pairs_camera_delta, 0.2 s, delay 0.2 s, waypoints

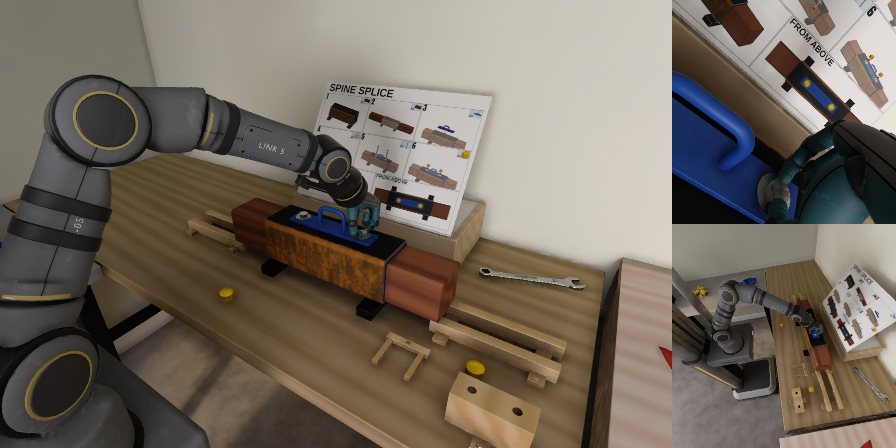R 56 22 776, 2 88 48, 73 -34 60, 6, tips 11 25 91, 16 50 92, 6 38 53. Base. Camera 1348, -2 -88 -48

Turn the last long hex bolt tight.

position x=+1 y=+2 z=+0 rotation rx=+0.1 ry=+5.7 rz=+3.1 grip=-6 thumb thumb_x=+7 thumb_y=+18 thumb_z=-11 index index_x=+3 index_y=-18 index_z=-13 middle middle_x=+0 middle_y=+0 middle_z=+0 | base forward=+0 left=+0 turn_left=+0.0
